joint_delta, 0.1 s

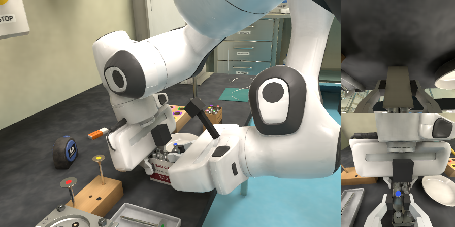R joints 35 49 13 107 -115 72 -27, 606 12 782, 93 -27 -26, -28 -96 0, 17. L joints 17 70 24 58 -19 72 -157, 666 -12 738, -28 7 -96, -24 -97 0, 37. Camera 488 478 1075, 24 -89 -39, -97 -24 -6

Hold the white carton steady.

R500502500499499500500515 L500500500500500500500494
